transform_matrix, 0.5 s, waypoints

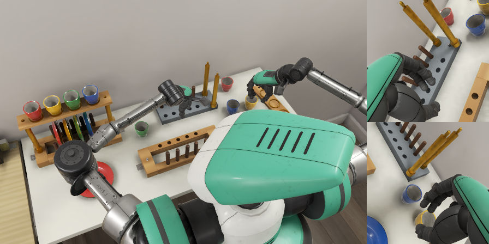R 461 -318 986, 1 0 -100, 86 50 0, 26, tips 15 26 124, 24 67 125, 6 67 125, -10 40 66, -22 39 59. L 505 -43 985, -2 0 -100, -79 61 1, 26, tips 15 -27 124, 24 -68 125, 7 -67 125, -10 -40 63, -22 -39 57. Base. Camera -208 277 1946, 55 -25 -80, -39 -92 2
right matrix: -0.503 0.864 0.008 0.461 0.864 0.503 -0.005 -0.318 -0.008 0.004 -1.000 0.986; gripper: 0.026; thumb: 0.015 0.026 0.124; index: 0.024 0.067 0.125; middle: 0.006 0.067 0.125; ring: -0.010 0.040 0.066; little: -0.022 0.039 0.059
left matrix: -0.614 -0.789 -0.018 0.505 -0.789 0.615 -0.004 -0.043 0.014 0.012 -1.000 0.985; gripper: 0.026; thumb: 0.015 -0.027 0.124; index: 0.024 -0.068 0.125; middle: 0.007 -0.067 0.125; ring: -0.010 -0.040 0.063; little: -0.022 -0.039 0.057
base: 0.000 0.000 0.000

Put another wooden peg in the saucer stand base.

right middle: 0.007 0.067 0.125; ring: -0.010 0.040 0.065; little: -0.021 0.039 0.060
left matrix: -0.513 -0.859 -0.009 0.628 -0.859 0.513 -0.007 -0.009 0.010 0.004 -1.000 0.966; gripper: 0.025; ring: -0.010 -0.040 0.066; little: -0.021 -0.039 0.059
